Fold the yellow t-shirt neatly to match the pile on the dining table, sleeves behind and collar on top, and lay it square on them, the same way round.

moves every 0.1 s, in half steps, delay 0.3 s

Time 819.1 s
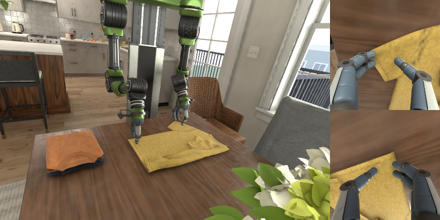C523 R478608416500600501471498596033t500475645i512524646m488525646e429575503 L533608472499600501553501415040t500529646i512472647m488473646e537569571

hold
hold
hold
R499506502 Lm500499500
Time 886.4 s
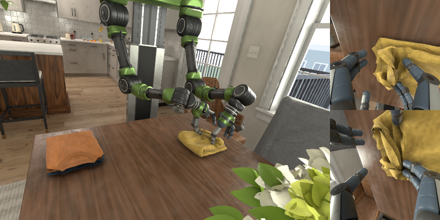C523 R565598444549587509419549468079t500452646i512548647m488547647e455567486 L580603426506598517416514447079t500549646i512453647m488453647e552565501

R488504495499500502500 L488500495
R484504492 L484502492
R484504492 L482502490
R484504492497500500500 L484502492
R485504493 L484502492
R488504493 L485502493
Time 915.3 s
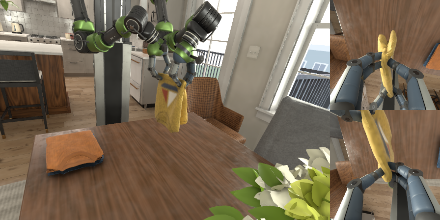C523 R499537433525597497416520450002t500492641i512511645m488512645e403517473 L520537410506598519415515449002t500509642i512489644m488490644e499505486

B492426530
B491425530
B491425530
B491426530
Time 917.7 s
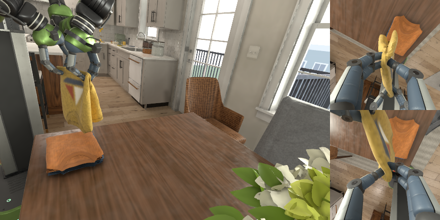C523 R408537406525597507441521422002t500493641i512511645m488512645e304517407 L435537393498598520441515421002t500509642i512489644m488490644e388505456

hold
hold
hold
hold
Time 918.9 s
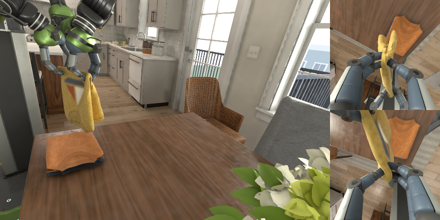C523 R408537406525597507441520422002t500493641i512511645m488512645e304517407 L435537394498598520441515421002t500509642i512489644m488490644e388505456

hold
hold
hold
hold
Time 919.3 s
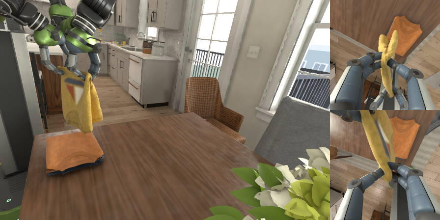C523 R408537406525597507441520422002t500493641i512511645m488512645e304517407 L435537393498598520441515421002t500509642i512489644m488490644e388505456

hold
hold
hold
R497500497499496502500 L498502499500496500500
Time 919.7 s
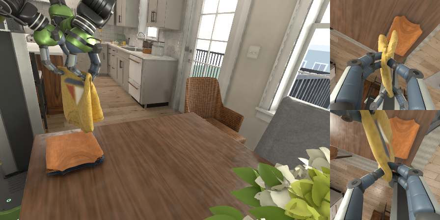C523 R408537406525597507441520422002t500493641i512511645m488512645e304517407 L435537393498598520441515421002t500509642i512489644m488490644e388505456

R499500494497492500500 L500502497500492500500
R500500490496490502500 L503502497500490500500
R500502487496492502500 L505500494497490500500
R501502486495492503500 L505500494497490500500
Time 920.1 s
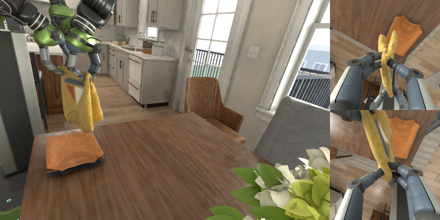C523 R408537406524597507442520421002t500493641i512511645m488512645e305517407 L435537393498598520442515420002t500509642i512489644m488490644e388505456

R501502483493490502500 L505500491497490500500
R504500480492488504500 L506502489497488500500
R503500477490488502500 L507502488497488500500
R504500473490486502500 L510502488497486500500
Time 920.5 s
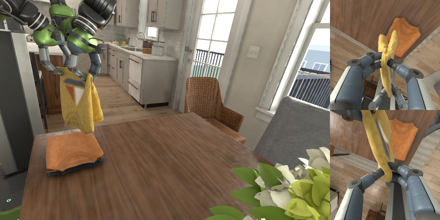C523 R409537404523597505446517418002t500493641i512511645m488512645e307516406 L436537392496598519447514417002t500509642i512490644m488490644e388505455

R507502467489484504500 L513500485496484502500
R509502464489482504500 L512500482494482501500
R510502459486480504500 L515500479494480501500
R510502456485478503500 L516502477494478501500
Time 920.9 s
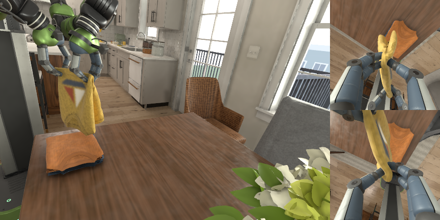C523 R410537400521598502452512413001t500493641i512511645m488512645e310515405 L438537390495598517453513413002t500509642i512490644m488490644e389504455

R513502453485478503500 L518502476494478501500
R512500451483476502500 L517502473494476501500
R514500449482476503500 L517502473493476499500
R513502446480474502500 L519500471493474499500
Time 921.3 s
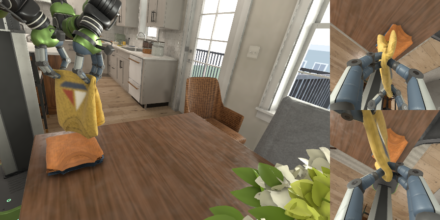C523 R412537392519598496462504408001t500493641i512511645m488512645e315512402 L441537386492599513463510408002t500509642i512490644m488490644e391503454

R517502444482474500500 L519500471493474499500
R519502443482474500500 L520500470493474499500
R519500443482474500500i500478489 L518502468493474499500
R519502443480474499500 L518502468491474498500
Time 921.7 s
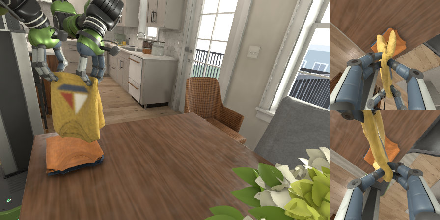C523 R415537383518598489476493403001t500493641i512511645m488512645e320509399 L444537381490599509477506403002t500509642i512490644m488491644e392501453

R519502443481474498500 L518502468491474498500
R520502444481476498500 L515502469491474498500
R519502446483476496500 L515502469493476499500
R518502447484478497500m500478489 L514502470493478499500
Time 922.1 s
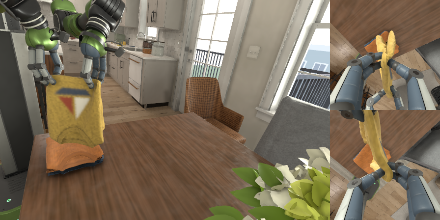C523 R418538373521596481491483402001t500494641i512511645m488512645e325505396 L448538376489599503492502400002t500509642i512490644m488491644e394499451

R518504450484478497500 L514502470494480498500
R518502450485480496500 L513502472493480496500
R517504454485482496500 L513502472493482496500
R518504456487484494500 L513504472493482496500
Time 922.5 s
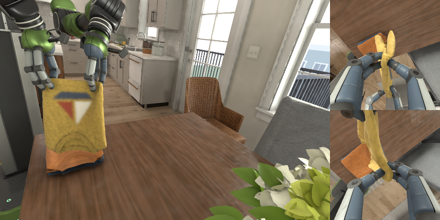C523 R422538364525594475504474404000t500494641i512511645m488512645e329501392 L451538371490599498506498400002t500509642i512490644m488491644e394498450

R517504457488484495500 L513504472494484498500
R518506456488484495500 L514506470494484498500
R520508454487484494500 L515508469494484498500
R521510453487486494500 L517510467493484496500
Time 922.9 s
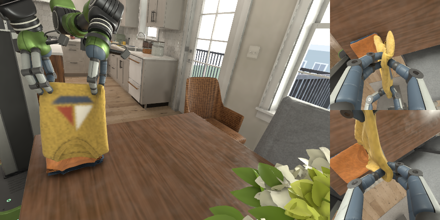C523 R426538356530591471513466407000t500494641i512511645m488512645e332498390 L454538365492599493516494401002t500509642i512490644m488491644e395497449

R520512454487486494500 L517510467493486496500
R520512454489486494500 L513512469493486496500
R516514459489488494500 L511512470494488495500
R516514464491488495500 L510514475495488496500
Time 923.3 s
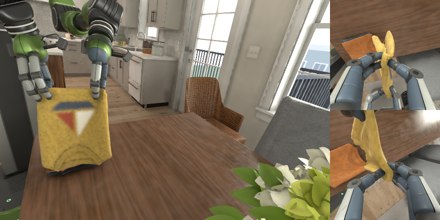C523 R430540348536588467520459411000t500494641i512511645m488511645e334495387 L457540360494599489525491404002t500509642i512490644m488491644e396495446

R514514470493490496500 L511514478495490496500
R511516478494492498500 L507516485494492498500
R506516484 L503518490
R501520493 L501520496495498496500
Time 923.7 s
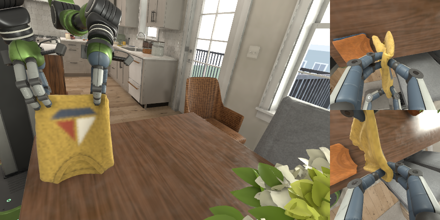C523 R433542341541585465525453415000t500494641i512511645m488511645e336492384 L459542355496599485531487406002t500509642i512490644m488491644e396492444

R498522499 L498524499497498497500
R497528500 L497528503
R496530502 L497530503498500499500
R496524502 L497524503498500499500
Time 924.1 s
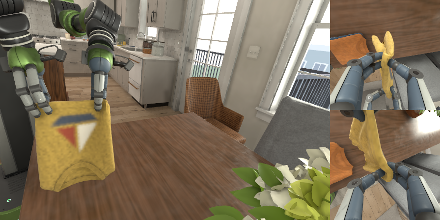C523 R435545338542584465527451417000t500494641i512511645m488511645e338490382 L460545353498598483534484407002t500509642i512490644m488491644e396492443

hold
hold
hold
hold
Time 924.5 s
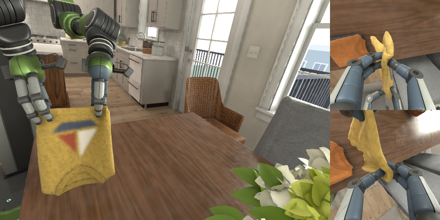C523 R434549338542584465527451417000t500494641i512511645m488511645e338489382 L460549353499598482534483407002t500509642i512490644m488491644e396492443

hold
hold
hold
hold
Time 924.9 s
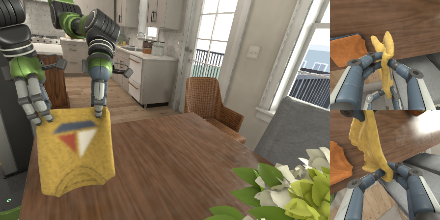C523 R434550338542584465527451417000t500494641i512511645m488511645e338489382 L460549353499598481534483407002t500509642i512490644m488491644e396492444

R497512503503498500500 L497512503
R497526503 L496526505498500499500
R496536505503500503500 L495536506
R495536503 L495538506498500499500
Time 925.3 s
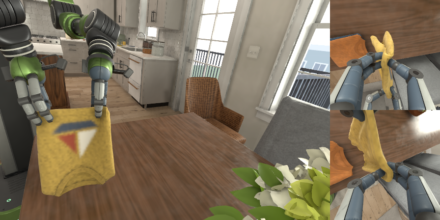C523 R434550338542584465527451417000t500494641i512511645m488511645e338489382 L460549353499598481534483407002t500509642i512490644m488491644e396492444

R495532506502500501500 L496534505
R492530506 L495530506498500499500
R491524511 L492524509497500497500
R489520514 L489518514
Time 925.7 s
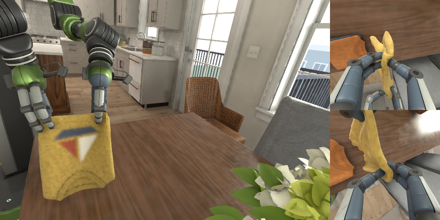C523 R434555339541585466527453416000t500494641i512511645m488511645e339488381 L460555354499598481534482407002t500509642i512490644m488491644e396493444

R486516520 L486516520496500499500
R484514523 L484514523
R481514526 L483514527496500499500
R479514529 L480512530
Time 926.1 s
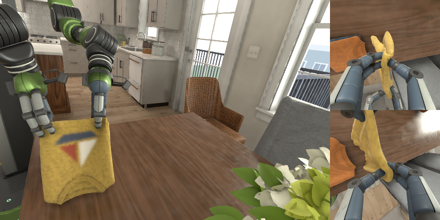C523 R433559340541585467527454416000t500494641i512511645m488511645e338489382 L459559355500598480533481408002t500509642i512490644m488491644e394495445

R479512529 L479512532
R479510532 L479510529497498497500
R479508529 L479510529
R480508528 L480510528497500497500
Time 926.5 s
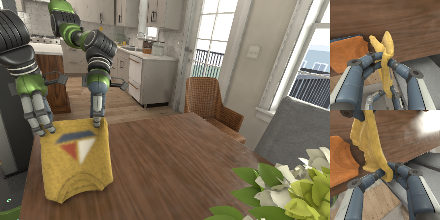C523 R431561344541585467527453416000t500494641i512511645m488511645e335494385 L457561359500598478533479408002t500509642i512490644m488491644e391500450

R480508528 L481508529497500497500
R480508528 L481506529497500497500
R481506529 L480506530496500499500
R480506530498500499500 L479506529496500499500
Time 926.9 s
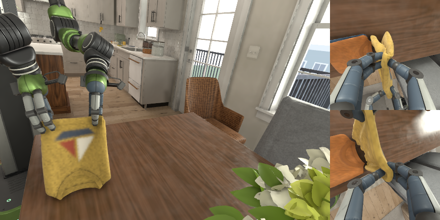C523 R427563349541585467527453416000t500494641i512511645m488511645e330499388 L453563364502597476533477409002t500509642i512490644m488491644e386506456

R480506530 L479508529496500499500
R479508529 L481508529495500496500
R480506528498500499500 L481508529495500496500
R481508526 L481506529495500496500
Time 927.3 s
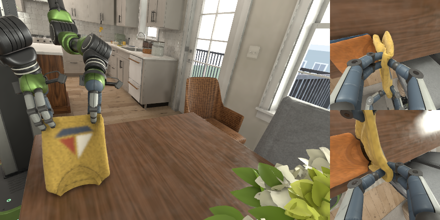C523 R425563354542585466527453416000t500494641i512511645m488511645e326503392 L450563368503597474533475409002t500509642i512490644m488491644e382510461

R481508526497500497500 L481508526494500498500
R482508524 L481508526
R488506518 L488506518497500497500
R492504509
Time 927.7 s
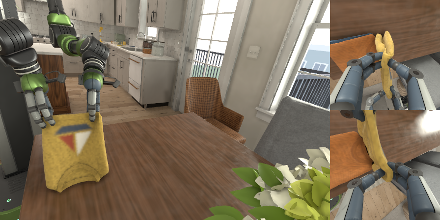C523 R421565359542584466527452416000t500494641i512511645m488511645e322507395 L447565374505596471532472410002t500509642i512490644m488491644e378514466

hold
hold
hold
hold
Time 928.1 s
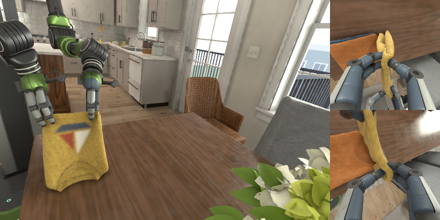C523 R419565362543583465526451417000t500494641i512511645m488511645e319509397 L445565377506595470532470410002t500509642i512490644m488491644e374516470

hold
R492506509498500499500 L492504509497500500500
R489510517 L487510515494500498500
R484514523496500499500 L485514521493500496500
R484514523 L484516523494500495500
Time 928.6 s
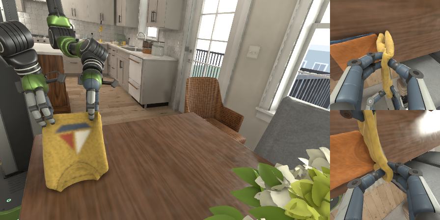C523 R419565361543583465526451417000t500494641i512511645m488511645e319509397 L445565376506595470532470410002t500509642i512490644m488491644e374516470

R484516523494498498500 L485518524494500495500
R485520521 L485520524493498496500
R485520521495500496500 L484522523491498495500
R485522521495500496500 L485522521491500495500
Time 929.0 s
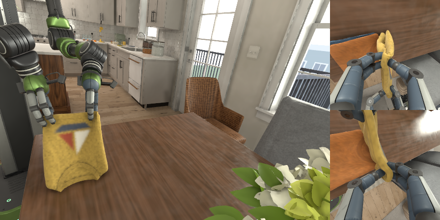C523 R418567364543582463526450418000t500494641i512511645m488511645e316511399 L443567379507594467531466411002t500509642i512490644m488491644e371518473

R484522523495500496500 L485522521491500495500
R484524523495500496500 L484524523491500495500
R484524523495500496500 L484524523491500495500
R485524521494500498500 L484524523491500495500
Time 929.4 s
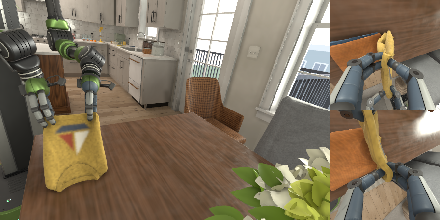C523 R416570367544581462526448419000t500494641i512511645m488511645e312513402 L441570383509593463531462413002t500509642i512490644m488491644e367519478

R484524523494500498500 L484524523491500495500
R484524523495500496500 L482526524491500495500
R482526524495500496500 L484526526491500495500
R482528524495498496500 L484528526491500495500
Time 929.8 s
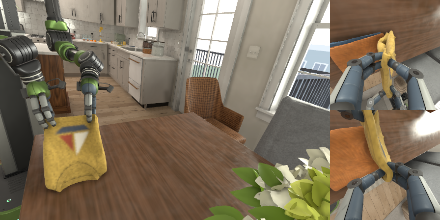C523 R413574372546579459524444420000t500494641i512511645m488511645e308515404 L439574386512590458530456415002t500509642i512490644m488491644e363521482

R482528524494498498500 L484528526492500494500
R482528524494500498500 L482530524492500494500
R482528524495500496500 L482530524491500495500
R482528524495500496500 L482530524491500495500
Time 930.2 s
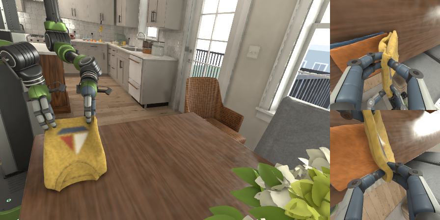C523 R411578375547577457523442422000t500494641i512511645m488511645e305517406 L436578391515587454528451417002t500509642i512490644m488491644e359522486

R482530524495500496500 L484530526491500495500
R484528526495500496500 L484528523491500495500
R482528524494500498500 L482530524491500495500
R483524520494500498500 L485526521491500495500
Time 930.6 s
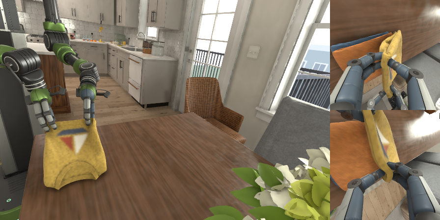C523 R408583379549575455523439424000t500494641i512511645m488511645e301518408 L434583395517585449527447420002t500509642i512490644m488491644e355522490

R489516514 L489518517
R492510509 L494512508497500497500
L497506503
hold
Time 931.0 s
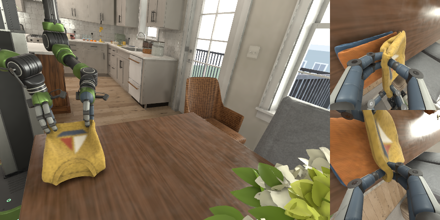C523 R405587383550572452521436426000t500494641i512511645m488511645e298519410 L431587398519581445525442423002t500509642i512490644m488491644e352523492

hold
hold
hold
hold
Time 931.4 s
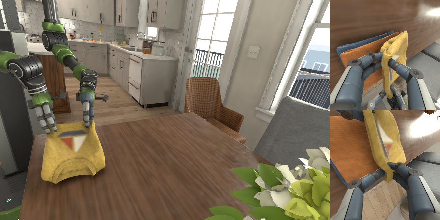C523 R405588384550572452521436426000t500494641i512511645m488511645e297520411 L431588399520581444524441423002t500509642i512490644m488491644e352523493

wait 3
R496508507498498499500 L494508508497498497500
R494516513 L490516515494498498500
R489520520497496497500 L487522523493498496500
R488520521497496497500 L487522523491498495500
R488520521495496496500 L487522523492496494500
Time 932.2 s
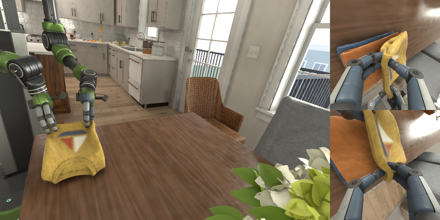C523 R405589385550572452521435427000t500494641i512511645m488511645e297520411 L430588400521580444524440424002t500509642i512490644m488491644e351523493

R489520520 L487522523492496494500
R489520517495498496500 L488520521493498496500
R489518517 L488520521493498496500
R489518517495498496500 L488520518493498496500
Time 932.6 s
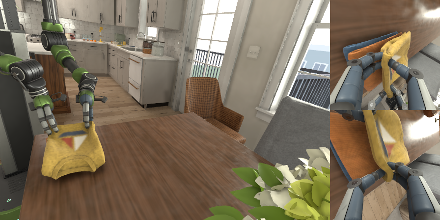C523 R403592388552570451522434428000t500494641i512511645m488511645e295520412 L429592404524577441524436427002t500509642i512490644m488491644e349523495

R489516517495498496500 L488520518494498495500
R489516517494496498500 L486518517494498495500
R489516517 L488516518494498495500
R487516515495498496500 L487516515493498496500
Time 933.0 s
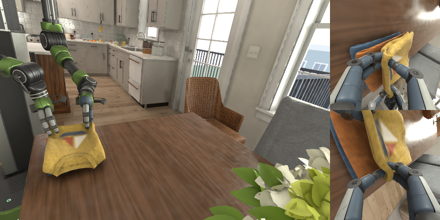C523 R401595391554568450521432430000t500494640i512511645m488511645e293521413 L427595407526574438523433430002t500509642i512490644m488491644e347523496

R489516514495498496500 L490514515493498496500
R489514514495498496500 L489514514493498496500
R491512514495498496500 L490512515494498495500
R492510509 L491510511
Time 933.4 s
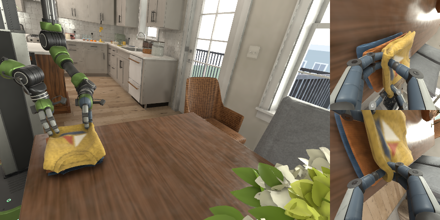C523 R400597393556566449521429432000t500494640i512511645m488511645e291521413 L425597410529571435522429433002t500509642i512490644m488491644e346523497

R495506506
hold
hold
hold
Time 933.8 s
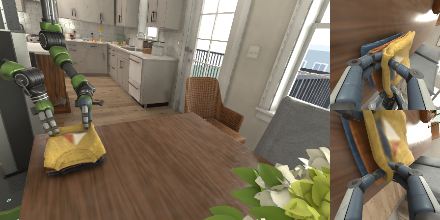C523 R399599395557563448520427434000t500494640i512511645m488511645e290521414 L424598412531568433521427435002t500509642i512490644m488491644e345523497

hold
hold
hold
L498504499
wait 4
R497502503496500499500 L496504502497502497500
R496502505493500496500 L496504505493502496500
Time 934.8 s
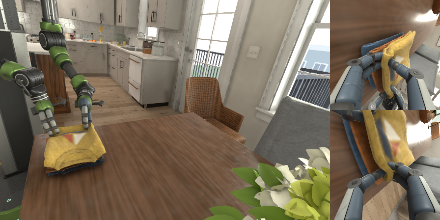C523 R399599396557563448520427434000t500494640i512511645m488511645e290521414 L424599412531568433521427435002t500509642i512490644m488491644e345523497

R495504506489500494500 L495504506489500494500
R494504508491500492500 L494504508488500493500
R492504506491500492500 L492504506488500493500
R494504508491500492500 L494504508488500493500
R494504508489500494500 L495504506488500493500
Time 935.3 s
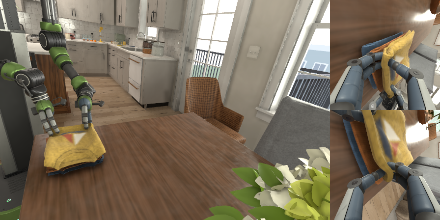C523 R398599396558561446519425437000t500494640i512511645m488512645e289521414 L423599412532565431520424437002t500509642i512490644m488491644e346523497

R495502506489502494500 L495504506488500493500
R496502505
R497502503495500496500
hold
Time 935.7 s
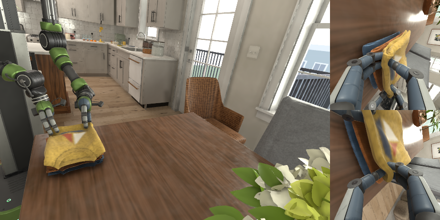C523 R397599397560555442516421441000t500494640i512511645m488512645e287522415 L422599413534559427516420443001t500509642i512490644m488491644e347523496

hold
hold
hold
hold
